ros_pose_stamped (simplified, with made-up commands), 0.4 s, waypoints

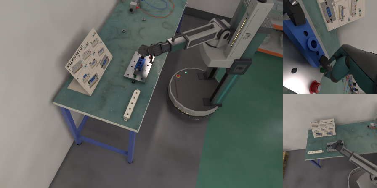R 649 151 73, -16 -50 -85, 94 -33 1, 6, tips 15 27 121, 16 64 122, 7 32 70, -8 28 64, -17 31 57. Base. Camera 788 1432 1415, -7 -55 -83, -100 2 7
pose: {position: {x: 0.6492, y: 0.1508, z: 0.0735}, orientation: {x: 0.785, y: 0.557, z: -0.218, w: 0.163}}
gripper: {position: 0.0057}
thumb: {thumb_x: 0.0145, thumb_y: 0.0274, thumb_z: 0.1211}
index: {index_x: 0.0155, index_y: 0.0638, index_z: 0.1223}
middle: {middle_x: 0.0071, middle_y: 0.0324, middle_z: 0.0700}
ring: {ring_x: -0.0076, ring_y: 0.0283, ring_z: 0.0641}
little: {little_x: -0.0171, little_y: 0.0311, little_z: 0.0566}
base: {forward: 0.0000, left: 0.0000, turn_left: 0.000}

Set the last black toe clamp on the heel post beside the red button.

pose: {position: {x: 0.6489, y: 0.1510, z: 0.0723}, orientation: {x: 0.785, y: 0.557, z: -0.217, w: 0.161}}
gripper: {position: 0.0086}
thumb: {thumb_x: 0.0149, thumb_y: 0.0254, thumb_z: 0.1213}
index: {index_x: 0.0157, index_y: 0.0659, index_z: 0.1223}
middle: {middle_x: 0.0070, middle_y: 0.0322, middle_z: 0.0700}
ring: {ring_x: -0.0077, ring_y: 0.0284, ring_z: 0.0628}
little: {little_x: -0.0166, little_y: 0.0312, little_z: 0.0572}
base: {forward: 0.0001, left: -0.0007, turn_left: 0.000}
